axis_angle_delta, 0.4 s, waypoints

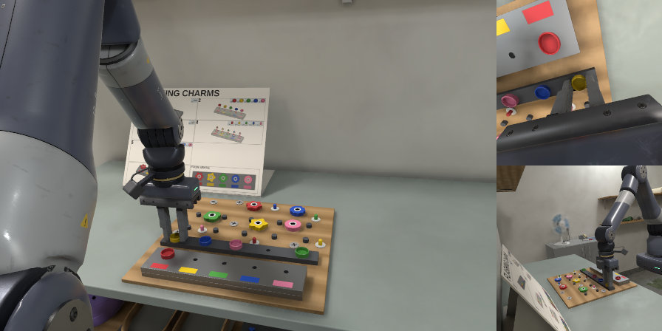R 510 110 33, 0 0 -100, -1 100 0, 25. Base. Camera -50 -216 417, 90 26 -36, 26 -96 -5

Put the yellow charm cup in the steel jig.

position: -0.1 0.0 1.0; rotation: 0.66 -0.75 0.02 0.2; gripper: 2.1
base: 0.0 0.0 0.0
